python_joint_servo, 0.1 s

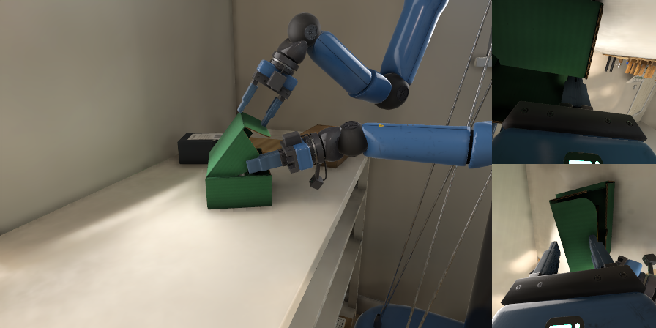R joints -24 14 113 -10 -95 -74, 564 -41 188, 54 4 -84, -84 -7 -54, 57. L joints -29 -7 95 -70 -34 74, 568 79 98, 97 6 -22, -6 100 1, 2. Torso joints 756. Base. Camera 563 789 342, 3 -95 -32, -100 -2 -3
right.servo_j([-0.424, 0.242, 1.965, -0.183, -1.665, -1.296])
right.gripper.move(0.057)
left.servo_j([-0.506, -0.116, 1.652, -1.218, -0.594, 1.285])
left.gripper.move(0.002)
torso.move(0.756)
base.move(0.000, 0.000, 0.000)

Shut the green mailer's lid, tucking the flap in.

right.servo_j([-0.410, 0.242, 1.884, -0.177, -1.559, -1.290])
right.gripper.move(0.037)
left.servo_j([-0.504, -0.112, 1.648, -1.208, -0.592, 1.280])
left.gripper.move(0.000)
